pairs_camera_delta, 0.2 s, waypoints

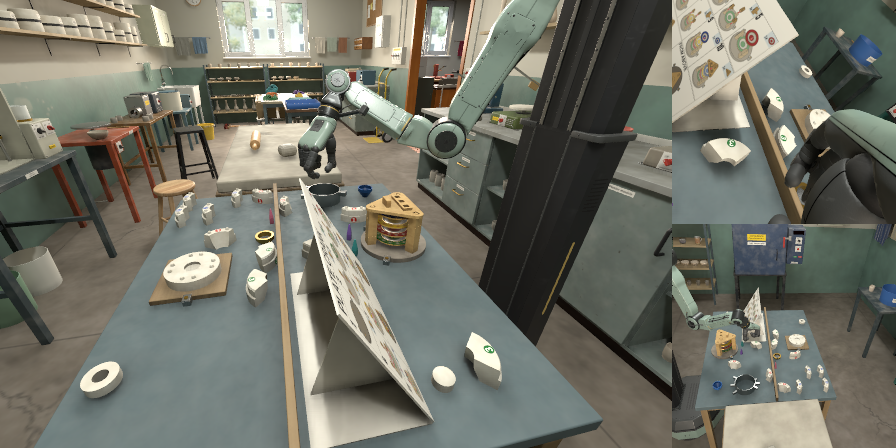R -43 -144 901, 4 85 52, -60 44 -67, 18, tips 23 31 128, 23 82 131, 8 52 89, -13 49 80. Base. Camera 501, -1 -88 -48

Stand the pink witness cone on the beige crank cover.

position x=+0 y=+0 z=+0 grip=+1 thumb thumb_x=+0 thumb_y=+0 thumb_z=+0 index index_x=+0 index_y=-1 index_z=+0 middle middle_x=+0 middle_y=+0 middle_z=+0 ring ring_x=+0 ring_y=-1 ring_z=+0 | base forward=+54 left=+0 turn_left=+0.0
